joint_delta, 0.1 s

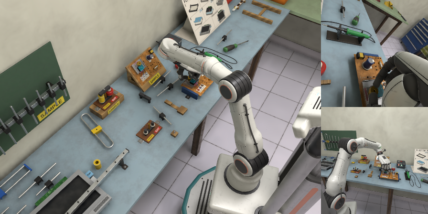R joints 35 23 85 -68 107 84, 431 -423 60, 0 0 -100, -85 -53 0, 5, tips 25 48 154, 26 85 157, 9 64 89, -14 60 80, -31 59 72. Torso joints 270. Base. Camera 248 737 1257, 18 -60 -78, -96 -29 1

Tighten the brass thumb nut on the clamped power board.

R511561413468645524495t503527486i505473483m500499500r500500500l501500500 B500500500
